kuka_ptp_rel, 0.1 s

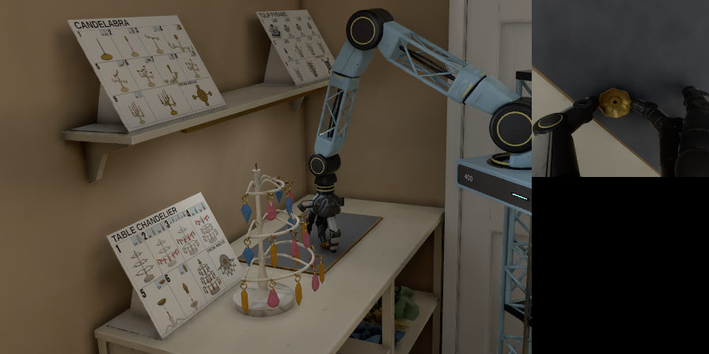R joints 51 53 -3 109 6 17 32, 421 -485 32, 0 -1 -100, 0 -100 1, 51, tips 0 -48 176, 30 107 170, 0 27 177, -30 109 170. Torso joints 651. Base. Camera 1190 1318 788, -29 -92 -26, -95 31 -5

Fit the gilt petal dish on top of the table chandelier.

PTP_REL {A1 -0.02, A2 -0.28, A3 -0.02, A4 0.17, A5 -0.01, A6 0.10, A7 0.01}
GRIP(36.2)
SET_index({index_x 0.0, index_y -3.1, index_z 1.7})
SET_ring({ring_x 0.0, ring_y -1.4, ring_z 0.3})
